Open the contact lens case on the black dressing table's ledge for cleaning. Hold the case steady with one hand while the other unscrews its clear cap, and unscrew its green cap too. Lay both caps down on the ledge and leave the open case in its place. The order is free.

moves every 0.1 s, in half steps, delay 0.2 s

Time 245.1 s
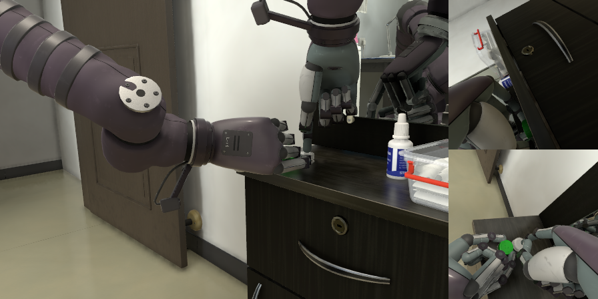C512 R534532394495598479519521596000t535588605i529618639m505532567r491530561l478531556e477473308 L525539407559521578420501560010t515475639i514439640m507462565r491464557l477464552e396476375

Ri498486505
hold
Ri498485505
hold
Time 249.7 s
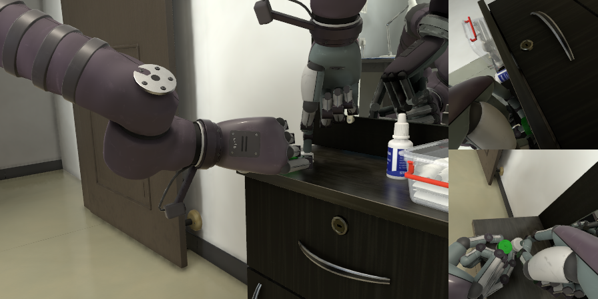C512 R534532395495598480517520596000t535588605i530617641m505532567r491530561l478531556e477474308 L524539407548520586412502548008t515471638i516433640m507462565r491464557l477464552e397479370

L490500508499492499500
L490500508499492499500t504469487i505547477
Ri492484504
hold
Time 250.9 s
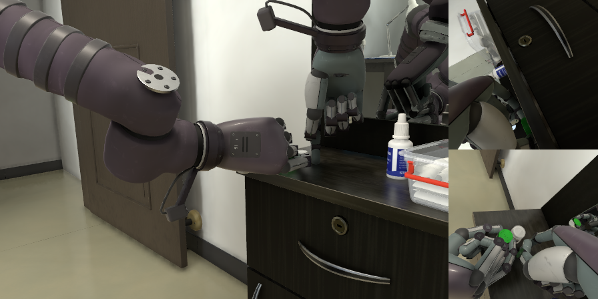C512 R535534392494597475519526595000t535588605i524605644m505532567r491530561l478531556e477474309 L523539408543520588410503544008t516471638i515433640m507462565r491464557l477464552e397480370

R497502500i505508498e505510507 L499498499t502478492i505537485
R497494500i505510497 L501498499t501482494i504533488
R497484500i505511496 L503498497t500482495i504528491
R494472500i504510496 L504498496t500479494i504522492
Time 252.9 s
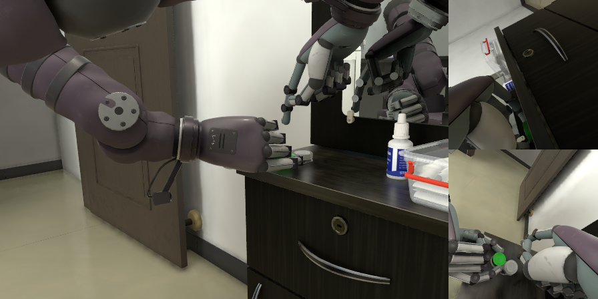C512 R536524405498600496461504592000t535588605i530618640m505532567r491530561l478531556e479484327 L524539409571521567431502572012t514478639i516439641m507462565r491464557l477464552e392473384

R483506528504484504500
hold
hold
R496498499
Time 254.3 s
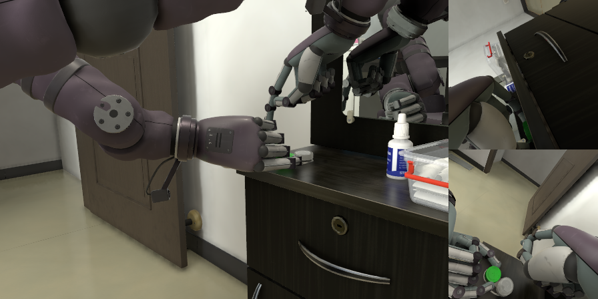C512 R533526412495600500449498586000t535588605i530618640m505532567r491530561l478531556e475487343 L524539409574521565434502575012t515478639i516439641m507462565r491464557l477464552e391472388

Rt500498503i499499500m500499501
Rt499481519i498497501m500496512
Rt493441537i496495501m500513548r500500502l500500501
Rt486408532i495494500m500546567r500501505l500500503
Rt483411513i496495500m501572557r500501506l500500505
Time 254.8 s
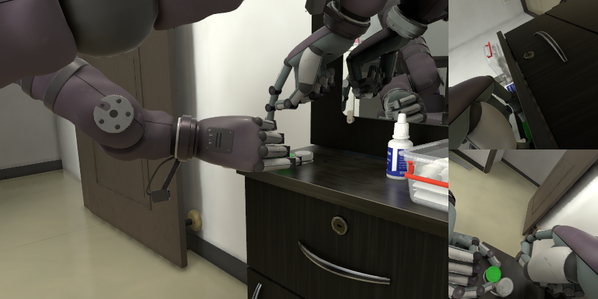C512 R533526412495600500449498586000t534578617i529616641m505528574r491530561l478531556e475487343 L524539409574521565434502575012t515478639i516439641m507462565r491464557l477464552e391473388

Rt487441496m501558526r500501505l500501505
Rt493473493m501538505r500502504l499501504
Rm500517500
Rr500501502
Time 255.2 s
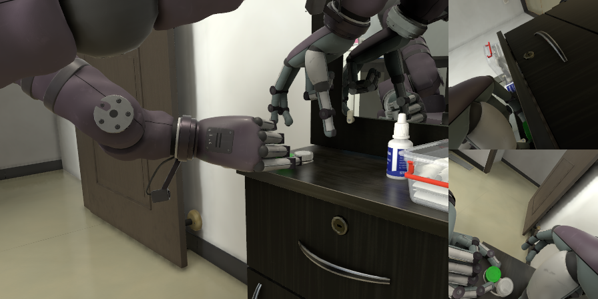C512 R533526412495600500449497586112t516478639i524610641m506600641r491531568l478531562e475487343 L524539409574521565434502575012t515478639i516439641m507462565r491464557l477464552e391473388

hold
Rt500511502i500488500m500488499
R496500499 Lt503484496i501515495
Rt500514502i500489500m500489500
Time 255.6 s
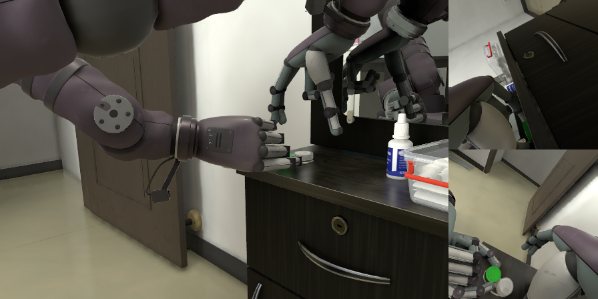C512 R533526412495600500449497586114t515476637i524610641m506609641r491532570l477532563e475487343 L524539409574521565434502575012t515478639i516439641m507462565r491464557l477464552e391473388

R497504497501502499500t500513500i500489500m500488500
R499504499t500512500i500489500m500488500
R499506499t500510500i500489500m500488500
R497506500500502500500t500512500i500488500m500488500
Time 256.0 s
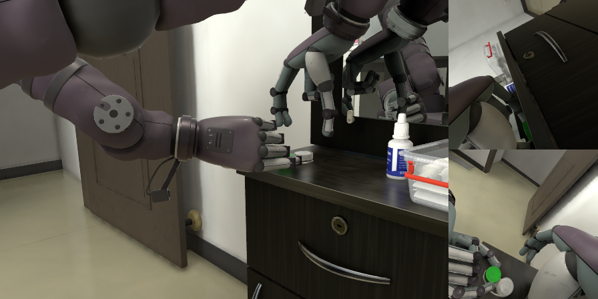C512 R533526412495600500449497586083t515494640i524593641m506592640r491532570l477532563e476487341 L524539409574521565434502575012t516478639i515439641m507462565r491464557l477464552e391473388

R496506499t500511500i500488500m500488500
R496506499t500509500i500488500m500488500
R497504500t500506500i500488500m500490500
R497504500500502500500t500504500i500494500m500495500
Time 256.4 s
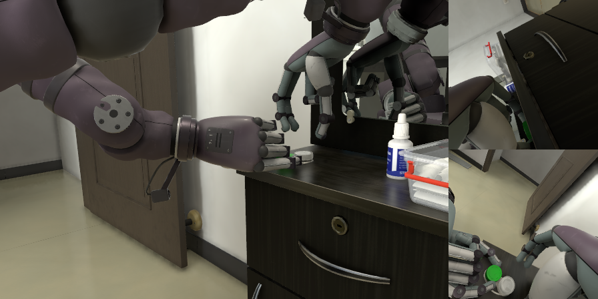C512 R533528412495600500450497587054t515508640i524578641m506576640r491532570l477532563e477487339 L524539409574521565434502575012t516478639i515439641m507462565r491464557l477464552e391472388

R497506500t500505500i500496500m500497500e504514493
R497506500t500496500i500498500
R497506500500502500500t500501500i499495499m500495499r500501498l500500498
R497504500t500499500i500499500m501500500r499500500l501500500
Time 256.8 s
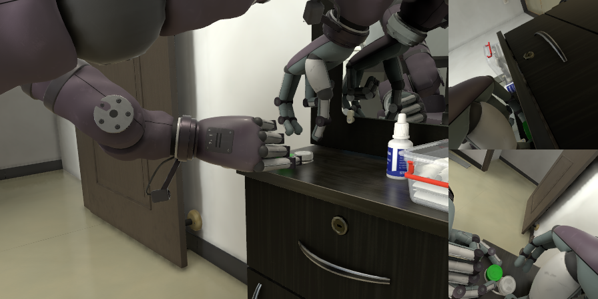C512 R533529412495600500451497587040t515514640i524569641m506569640r491532570l477532563e477488338 L524539409574521565434502575012t516478639i515439641m507462565r491464557l477464552e391472388

R497504500t500507499i500498499m500498499r500500499l500500499
R497504497501502499500t500503499i500502500m500502500r500500501l500500501
R496506499t500502500
R497506497m500501501r500500501
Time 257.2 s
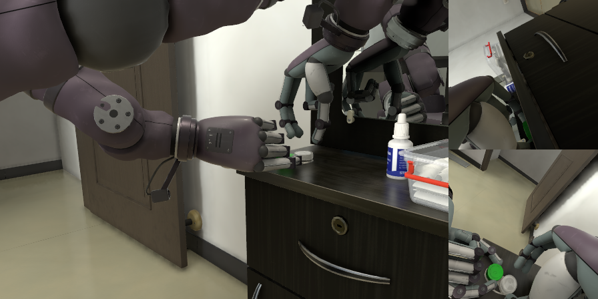C512 R533530412495600500452497587035t515516639i524566640m506567640r491532569l478532562e478490336 L524539409574521565434502575012t516478639i515439641m507462565r491464557l477464552e391473388

R497506500500502500500
R497504500 Lt501484496i502516494
R497504500500502500500
R497504500
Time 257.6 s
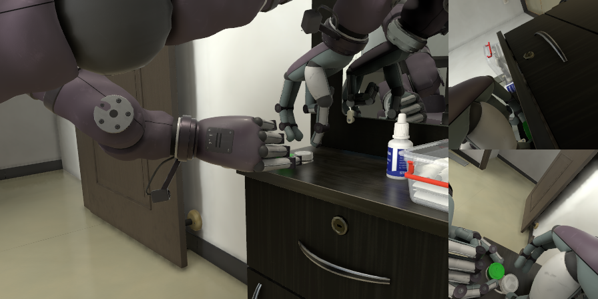C512 R533532412495600500452497588037t515515640i523568640m506568641r491532570l478532563e479490334 L524539409574521565434502575012t516478639i515439641m507462565r491464557l477464552e391473388

R497506500500502500500
R497506500
R499506499
R499504499
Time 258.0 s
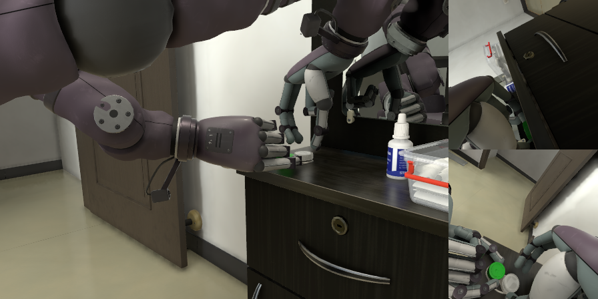C512 R533533412495600500453497588037t515515640i523568640m506568641r491532570l478532563e479491334 L524539409574521565434502575012t515478639i515439641m507462565r491464557l477464552e391473388

R499502499500502500500
hold
hold
R497498500
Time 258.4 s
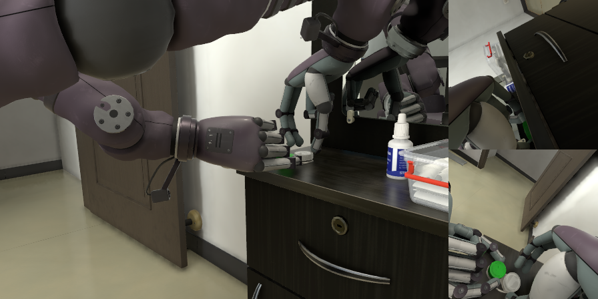C512 R533534412495600500454497589037t515515640i523568640m506568641r491532570l478532563e479491333 L524539409574521565434502575012t515478639i515439641m507462565r491464557l477464552e391473388

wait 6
R497500500
R497504500501502499500
R496510499500504500500
R497516497500506500500
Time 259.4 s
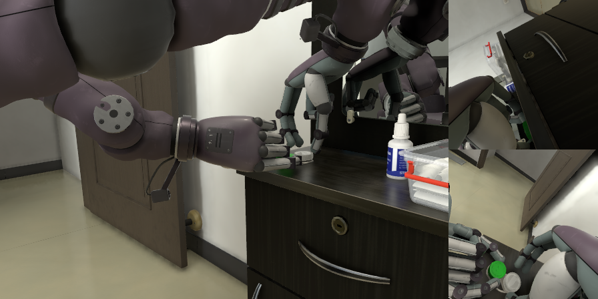C512 R533534413495600501454497589037t515515640i523568640m506568641r491532570l478532563e479491333 L524539409574521565434502575012t515478639i515439641m507462565r491464557l477464552e391473388

R497516497
R499516499500504500500
hold
R497504500
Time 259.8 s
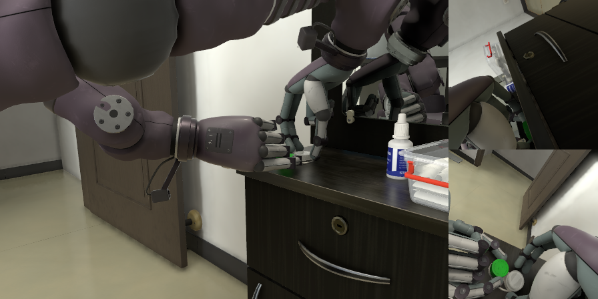C512 R533537412495600501457497590037t515515640i523568640m506568641r491532570l478532563e480492330 L524539409574521565434502575012t515478639i515439641m507462565r491464557l477464552e391473388

hold
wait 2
Lt500488497i501512496
Lt500496499i500504499
Lt500501500i500499500
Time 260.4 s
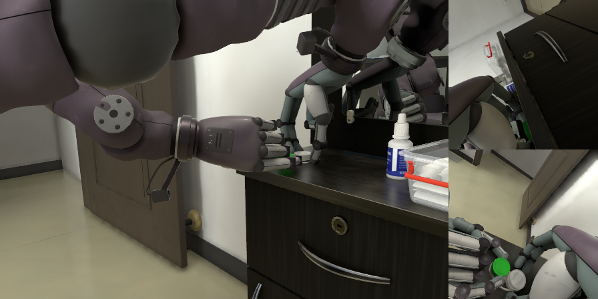C512 R533538412495600501457497590037t515515640i523568640m506568641r491532570l478532563e481493330 L524539409574521565434502575012t515478639i515439641m507462565r491464557l477464552e391473388

Lt500503500i500497500
Lt500503500i500497500
hold
Li500498500m500501503r500501502l500501502
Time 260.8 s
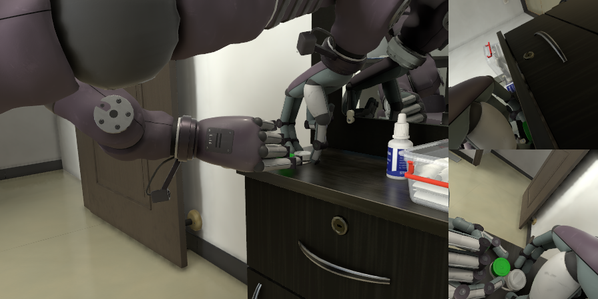C512 R533538412495600501457497590037t515515640i523568640m506568641r491532570l478532563e480493330 L524539409574521565434502575017t515481639i515436641m507462565r491464557l477464552e391473388

Lm500502508r500502506l501503506
Lm500503509r500501507l501503507
Lm500502509r500502507l501502507
L497498500501502499500m500501506r500502506
L497496500501508499500m500500504r500502505l500501503
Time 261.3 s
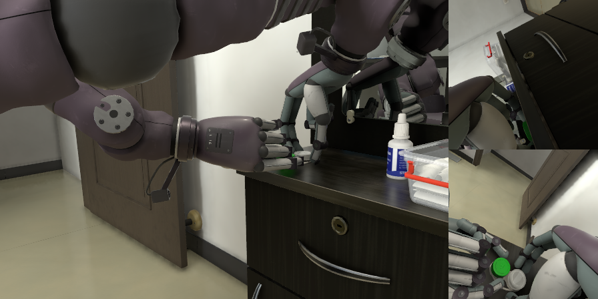C512 R533538412495600501457497590037t515515640i523568640m506568641r491532570l478532563e480493330 L524539409574521565434502575017t515482639i515434641m507465574r491465564l477467558e391473388

L494496503500518500500m500500503
L495496506500528500500
L493498507500536500500r500500501
L493498507500540500500
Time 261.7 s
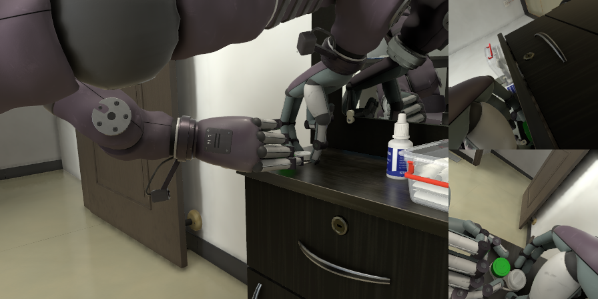C512 R533538412495600501457497590037t515515640i523568640m506568641r491532570l478532563e480493330 L524539409576520562436502577017t515482639i515434641m507465579r491468569l478468562e390473390

L493496507500542500500
L493494507500538500500e459562608
L493494507501530499500e465562590
L495494506
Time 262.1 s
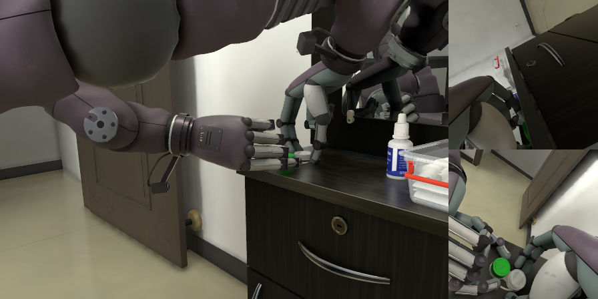C512 R533538412495600501457497590037t515515640i523568640m506568641r491532570l478532563e481493330 L524540409586521546453502588017t515482639i515434641m507465580r491468570l478469562e385477405

L496496504500510497500
hold
hold
hold
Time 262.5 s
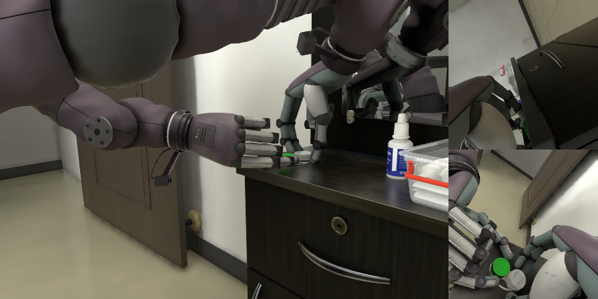C512 R533538412495600501457497590037t515515640i523568640m506568641r491532570l478532563e481493329 L523539409592520534465501594017t515482639i515434641m507465580r491468570l478469562e381484416

L499496499
R497498500500498497500t500506500i500496500m500495500
R496498502497492497500
R494496503496488496500i500496500m500495500
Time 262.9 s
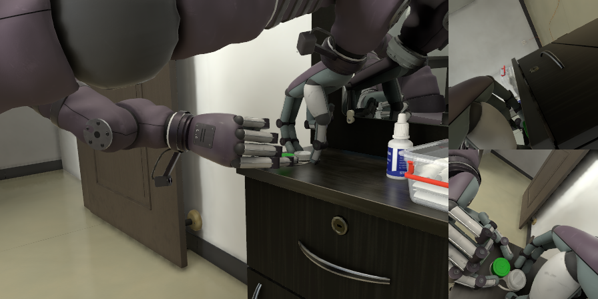C512 R533538413495600501457497590036t515516640i523567640m506567641r491532570l478532563e481493330 L523539409592520533466502594017t515482639i515434641m507465580r491468570l478469562e380485417

R493496505494484497500t500504500i500496500m500496500
R494496503494486497500t500504500i500496500
R494498500t500512497i500495498m500494497r500500498l500500498
R496498499499496499500t502524493i499490496m500489495r500500496l500500497
